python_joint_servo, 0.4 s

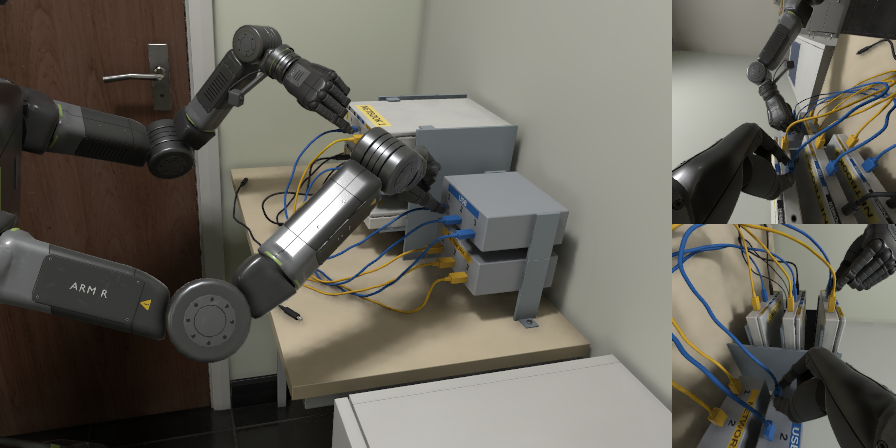R joints 77 13 -29 66 60 -63 -80, 753 -77 157, 76 4 -65, 2 100 9, 2, tips 13 34 125, 16 59 127, 6 45 63, -11 42 56, -22 41 51. L joints 73 22 -21 92 64 -77 -64, 654 109 234, 75 -13 -65, 1 98 -18, 3, tips 13 -34 125, 17 -58 127, 7 -45 63, -10 -43 56, -22 -42 51. Torso joints 164. Base. Camera 330 -893 576, 27 85 -46, 96 -28 4
right.servo_j([1.347, 0.224, -0.506, 1.151, 1.045, -1.105, -1.391])
right.gripper.move(0.002)
right.move_thumb(0.013, 0.034, 0.125)
right.move_index(0.016, 0.059, 0.127)
right.move_middle(0.006, 0.045, 0.063)
right.move_ring(-0.011, 0.042, 0.056)
right.move_little(-0.022, 0.041, 0.051)
left.servo_j([1.275, 0.377, -0.367, 1.614, 1.124, -1.338, -1.119])
left.gripper.move(0.003)
left.move_thumb(0.013, -0.034, 0.125)
left.move_index(0.017, -0.058, 0.127)
left.move_middle(0.007, -0.045, 0.063)
left.move_ring(-0.010, -0.043, 0.056)
left.move_little(-0.022, -0.042, 0.051)
torso.move(0.164)
base.move(0.000, 0.000, 0.000)

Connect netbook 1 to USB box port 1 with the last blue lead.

right.servo_j([1.351, 0.220, -0.505, 1.135, 1.044, -1.098, -1.400])
right.gripper.move(0.000)
right.move_thumb(0.015, 0.056, 0.117)
right.move_index(0.020, 0.036, 0.118)
right.move_middle(0.006, 0.045, 0.062)
right.move_ring(-0.010, 0.043, 0.056)
right.move_little(-0.021, 0.041, 0.051)
left.servo_j([1.278, 0.375, -0.368, 1.600, 1.121, -1.332, -1.129])
left.gripper.move(0.000)
left.move_thumb(0.016, -0.056, 0.117)
left.move_index(0.019, -0.035, 0.118)
left.move_middle(0.007, -0.045, 0.062)
